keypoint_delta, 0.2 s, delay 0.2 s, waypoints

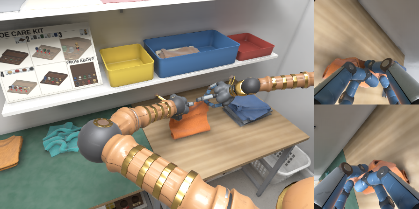R 289 717 930, -54 66 52, 24 71 -66, 2, tips 0 -8 177, -20 0 142, -1 14 177, -62 0 179. L 110 730 859, 10 66 74, -23 -71 67, 2, tips 0 6 176, -20 0 142, -1 -15 178, -62 0 179. Base. Camera 920, 0 64 77, 100 -1 0

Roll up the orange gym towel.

R500502501500502499498495505t500513492i500500501m501488494r500500500 L500502501500501498498495505t500489493i500500501m501514492r499500500 B500500500
